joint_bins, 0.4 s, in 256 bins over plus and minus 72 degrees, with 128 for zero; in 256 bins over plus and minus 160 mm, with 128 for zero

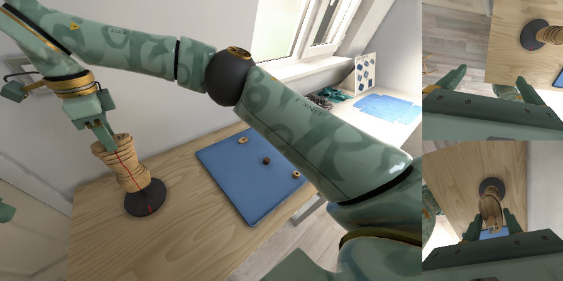R joints 117 -4 -83 61 -126 128 -73, 539 59 290, 0 0 -100, 100 9 0, 47. L joints 139 59 -101 122 156 -120 103, 414 256 298, 0 0 -100, 0 -100 0, 110. Torso joints 219. Base. Head -28 42. Camera 194 -39 519, 66 -35 -67, -47 -88 0

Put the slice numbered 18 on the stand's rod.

130 137 131 136 125 134 123 108 128 128 128 128 128 128 128 255 127 128 128 128 128 128
